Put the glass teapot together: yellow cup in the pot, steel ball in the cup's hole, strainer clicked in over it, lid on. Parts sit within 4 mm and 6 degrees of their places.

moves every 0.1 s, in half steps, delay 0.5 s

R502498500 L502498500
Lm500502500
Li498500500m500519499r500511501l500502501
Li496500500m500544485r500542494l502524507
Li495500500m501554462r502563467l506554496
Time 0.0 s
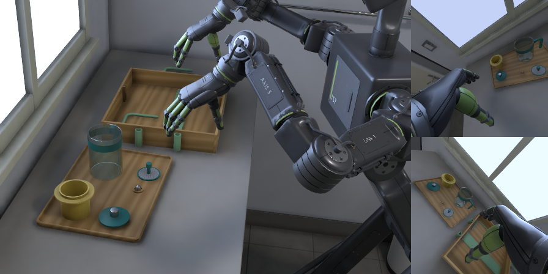C532 R506673621499600500401499486096t515488623i521606624m504606625r487607622l472604602e550655693 L504672532499600500599501515096t515512623i521394624m504394625r487393622l472396602e566656476

Lm502539457r503549448l507560468
Li498500500m502516471r502521458l505536455
Ll501510466
Lm500501494l500499485
Lm500500495r500500498
Lr500500498l500499497 B500500495
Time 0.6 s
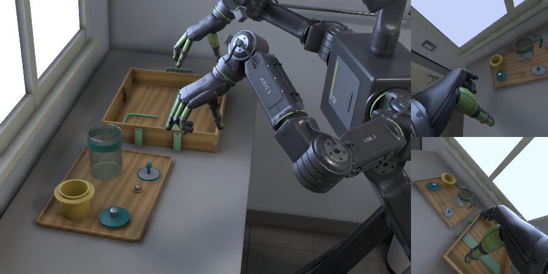C532 R506673621499600500401499486096t515488623i521606624m504606625r487607622l472604602e550655693 L504672532499600500599501515080t515512623i517394624m505441608r488440612l474426609e566656476

Lr500500498 B500500483
Lr500500498 B500500467
Ll501500500 B500500452
Lr500499499 B500500441
Lr500499499 B500500433
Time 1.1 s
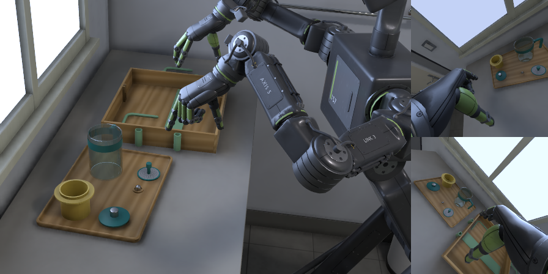C532 R506673621499600500401499486096t515488623i521606624m504606625r487607622l472604602e550655693 L504672532499600500599501515072t515512623i515394624m506457575r490461569l478461561e566656476

B500500430
B500500431
B500500438
B500500447
B500500460
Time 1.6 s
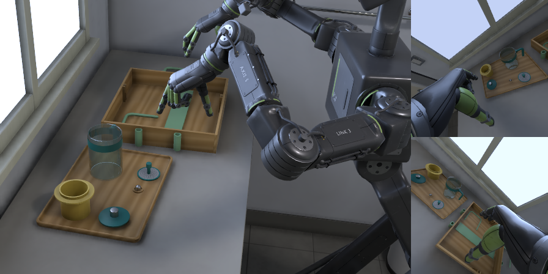C532 R513673640499600500400499502096t515488623i521606624m504606625r487607622l472604602e565655703 L497672552500600500600500499072t515512623i515394624m506456574r490460567l479461560e551656485

B500500475
L502498496
hold
hold
hold
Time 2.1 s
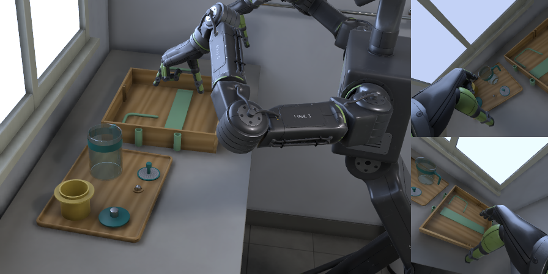C532 R527673662499600500403499523096t515488623i521606624m504606625r487607622l472604602e595655714 L493672581500600500597500477072t515512623i515394624m506456574r490460566l479461560e529656506

hold
hold
L487508487t500495501i500504501
L468522475
L446538459t500494501i500506501
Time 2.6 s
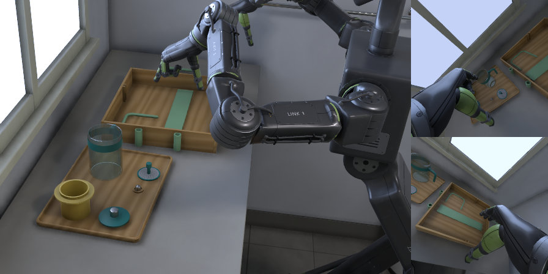C532 R531673666499600500404499527096t515488623i521606624m504606625r487607622l472604602e600655715 L493672586500600500596501473072t515512623i515394624m506456574r490460566l479461560e526656510

L433546450t500487503i500513503m500500499r500500499l500500499
L427550444t500498501i500503501m499500500l500501500
L425552444t500501499i500499499m500500501l500501500
L427552444m500500501l500500501
L427550446502498504500
L427550446
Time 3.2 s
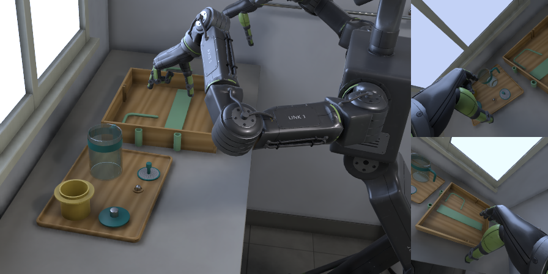C532 R531673667499600500404499527096t515488623i521606624m504606625r487607622l472604602e600655715 L486677582500600500596500473064t515507624i515400625m506456574r490460566l479461560e527659506

L427550446500500502500e504516496
L427550446e498510504
L427550446
L427552448
L429554450
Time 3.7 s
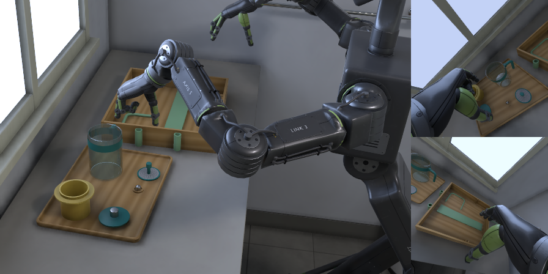C532 R531673666499600500404499527096t515488623i521606624m504606625r487607622l472604602e600655715 L465691567499600501596501473060t515504624i515403625m506456575r490460566l479461560e530667499

L436550456
L446546463500498502500
L464536475
L479524486
L491510495
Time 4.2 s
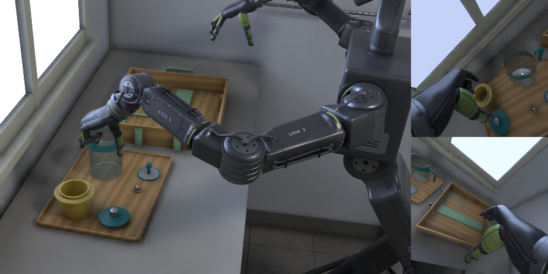C532 R531673666499600500404499527096t515488623i521606624m504606625r487607622l472604602e600655715 L445706552499600500596501473060t515504624i515403625m506456575r490460566l479461560e530671501

L500502500500500502500
hold
L504496500
L502498500
L503512506
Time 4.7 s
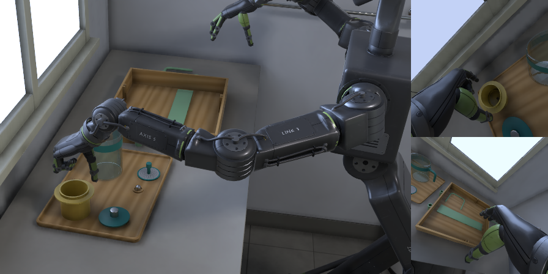C532 R531673666499600500404499527096t515488623i521606624m504606625r487607622l472604602e600655715 L432717543499600501597501474060t515504624i515403625m506456575r490460566l479461560e527675509

L501528510
L501540510
L501540506
L502530504
L504516500
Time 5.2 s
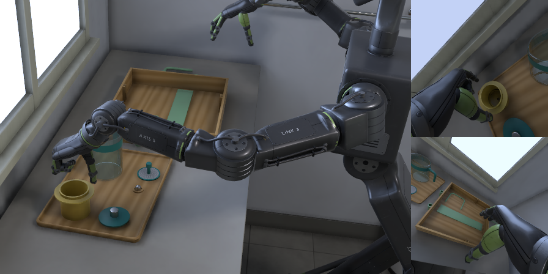C532 R531673666499600500404499527096t515488623i521606624m504606625r487607622l472604602e600655715 L431718543498600501597502474060t515504624i515403625m506456575r490460566l479461560e527675509

L504506500
hold
hold
hold
hold
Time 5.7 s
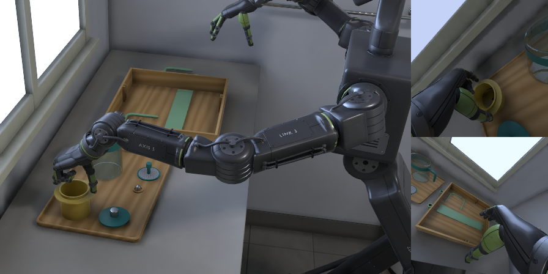C532 R531673666499600500404499527096t515488623i521606624m504606625r487607622l472604602e600655715 L431727545498600501597502474060t515504624i515403625m506456575r490460566l479461560e526679511

L504494500
hold
L504494500
L504496500
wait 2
L502500500
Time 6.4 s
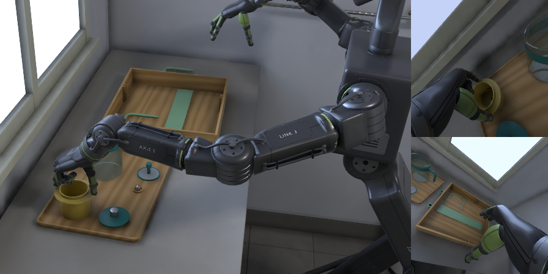C532 R531673666499600500404499527096t515488623i521606624m504606625r487607622l472604602e600655715 L431728545498600501597502474060t515504624i515403625m506456575r490460566l479461560e527680511

L500502498
L502500500502500500500
hold
L504498500
hold
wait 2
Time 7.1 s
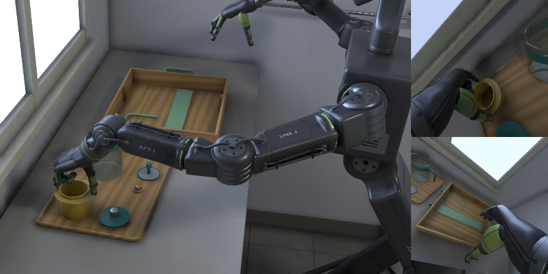C532 R531673666499600500404499527096t515488623i521606624m504606625r487607622l472604602e600655715 L431728545498600501597502474060t515504624i515403625m506456575r490460566l479461560e527680511

Lt500493500i500507500
hold
Lt500494500i500507500
Lt500494500i500507500
Lt500497500i500502500
Lt500493501i500507501m500500499l500500499
Lt500487501i500512501m500500497r500500497l501500497
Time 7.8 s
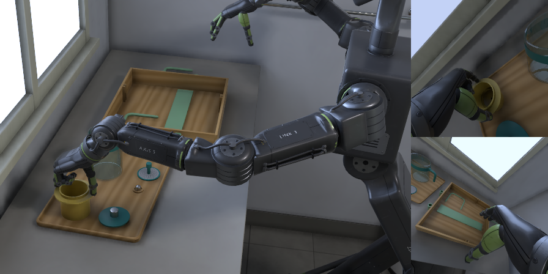C532 R531673666499600500404499527096t515488623i521606624m504606625r487607622l472604602e600655715 L431729545498600501597502474054t515501624i515407625m506456575r490460566l479461560e527680511

Lt501483500i501517500
L502492500m500500497r500500497l501499497
L502480500t501483500m500500497r500500497l501500497
L502458502m500500497l501500498
L504434502m500500497r500500497l500500498
L505410506e494454499
L507396513t501482500m500500497r500499497l500500498
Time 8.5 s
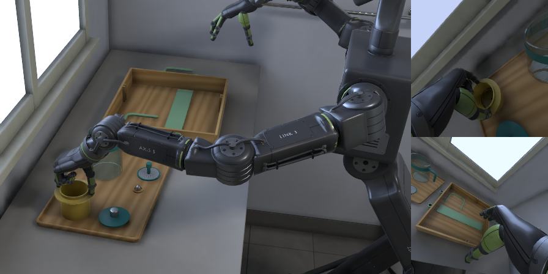C532 R531673666499600500404499527096t515488623i521606624m504606625r487607622l472604602e600655715 L431729545498600501597502474049t515498624i515411625m506456572r490460563l479461557e527680511

L510392527
L516398545m500500497l500499498
L522414564
L529438582m500499498r500499499
L533464595498500500500
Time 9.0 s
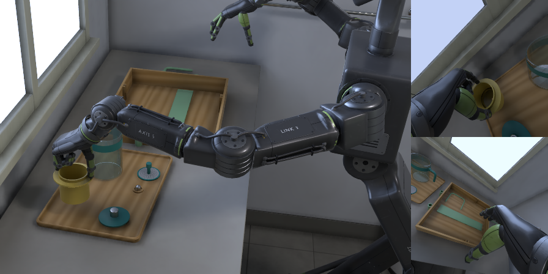C532 R531673666499600500404499527096t515488623i521606624m504606625r487607622l472604602e600655715 L431713546498600501597502474049t515498624i516411625m506456568r490460559l479460554e526674510

L535484603m500499499r499499499l500499499
L535496601
L530498590e492494547
L524500572r500499499e494494543
L519498551e497492530
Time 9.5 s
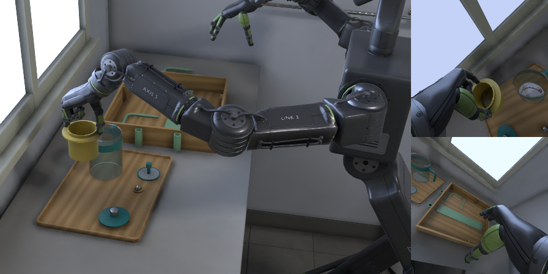C532 R531673666499600500404499527096t515488623i521606624m504606625r487607622l472604602e600655715 L436691562498600501597502474049t515498624i516411625m506456564r490459557l478460552e524664515

L513500529e498496520
Le499500512
L504498500
hold
hold
